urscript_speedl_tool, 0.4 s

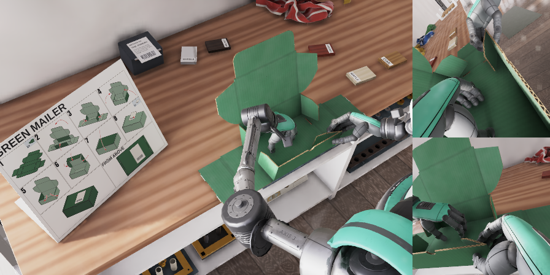R 367 1020 808, -79 53 -30, -36 0 93, 14, tips 15 36 122, 20 63 124, 4 67 124, -13 65 122, -27 68 109. L 216 1057 814, 0 100 1, -79 1 -62, 50, tips 15 -16 124, 21 -81 126, 4 -80 125, -13 -82 121, -28 -85 109. Base. Camera 1924, -1 78 62, 100 1 0

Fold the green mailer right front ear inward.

speedl(in_tool([0.006, 0.001, 0.005, 0.05, -0.01, -0.02]), a=5) # right
rq_move(255) # right
set_thumb([0.000, 0.005, 0.001]) # right
set_index([0.000, -0.012, -0.002]) # right
set_middle([0.000, -0.009, 0.000]) # right
set_ring([0.000, -0.010, 0.000]) # right
set_little([0.000, -0.010, 0.000]) # right
speedl(in_tool([0.000, 0.000, 0.000, 0.00, 0.00, 0.00]), a=5) # left
rq_move(113) # left
set_thumb([0.000, 0.000, 0.000]) # left
set_index([0.000, 0.000, 0.000]) # left
set_middle([0.000, 0.000, 0.000]) # left
set_ring([0.000, 0.000, 0.000]) # left
set_little([0.000, 0.000, 0.000]) # left
set_base([0.000, 0.000, 0.000])
